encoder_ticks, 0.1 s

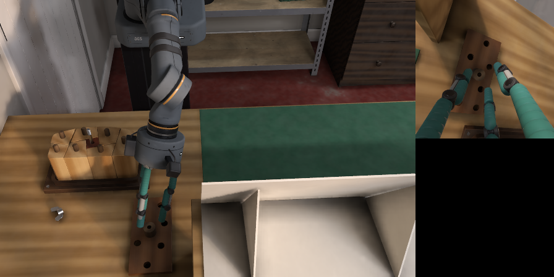R joints -23 18 55 57 -35 53 119, 812 39 927, 42 -22 -88, 79 -39 47, 49. Torso joints 732. Base. Camera 1332 154 1718, -69 3 -73, 4 100 -1
1786,2254,2679,2693,1653,2652,3405,49,732,0,0,2048

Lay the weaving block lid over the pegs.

1784,2257,2676,2700,1655,2642,3405,49,732,0,0,2048
